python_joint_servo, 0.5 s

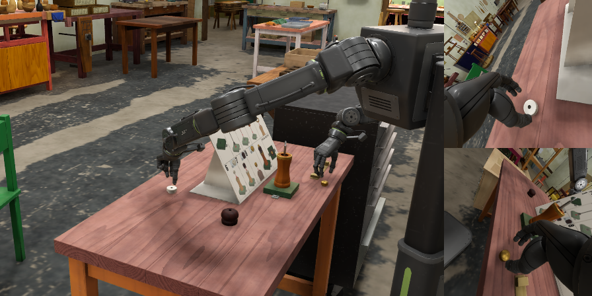R joints 36 42 -75 107 69 -48 -38, 354 -55 52, 0 0 -100, -2 100 0, 39, tips 12 13 104, 20 65 106, 5 65 105, -8 34 55, -18 33 50. L joints 46 56 -71 62 91 -26 -19, 567 427 53, 0 0 -100, -97 24 0, 47, tips 13 -9 104, 20 -69 105, 5 -69 105, -8 -34 56, -18 -33 51. Torso joints 876. Base. Camera -707 1139 690, 77 -54 -34, -57 -82 4
right.servo_j([0.633, 0.735, -1.308, 1.864, 1.197, -0.842, -0.668])
right.gripper.move(0.039)
right.move_thumb(0.012, 0.013, 0.104)
right.move_index(0.020, 0.065, 0.106)
right.move_middle(0.005, 0.065, 0.105)
right.move_ring(-0.008, 0.034, 0.055)
right.move_little(-0.018, 0.033, 0.050)
left.servo_j([0.807, 0.985, -1.244, 1.075, 1.580, -0.460, -0.338])
left.gripper.move(0.047)
left.move_thumb(0.013, -0.009, 0.104)
left.move_index(0.020, -0.069, 0.105)
left.move_middle(0.005, -0.069, 0.105)
left.move_ring(-0.008, -0.034, 0.056)
left.move_little(-0.018, -0.033, 0.051)
torso.move(0.876)
base.move(0.000, 0.000, 0.000)

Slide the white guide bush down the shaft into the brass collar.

right.move_thumb(0.012, 0.014, 0.104)
right.move_index(0.021, 0.065, 0.105)
right.move_ring(-0.008, 0.034, 0.056)
left.servo_j([0.766, 0.906, -1.199, 0.946, 1.670, -0.455, -0.484])
left.gripper.move(0.044)
left.move_thumb(0.013, -0.012, 0.104)
left.move_index(0.020, -0.066, 0.105)
left.move_middle(0.005, -0.067, 0.105)
